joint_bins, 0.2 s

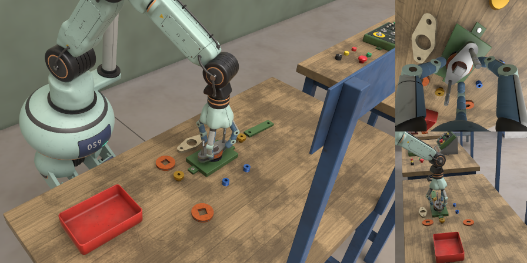R joints -10 21 95 -2 53 19, 486 89 58, 0 1 -100, 99 -14 0, 66, tips 0 -41 147, 35 20 147, -35 21 147. Torso joints 190. Base. Camera 971 -649 791, -47 63 -61, 78 62 5

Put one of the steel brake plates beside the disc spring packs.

128 131 129 128 124 128 118 128 128 128 128 128 128 128 128 128 128 128 128 128
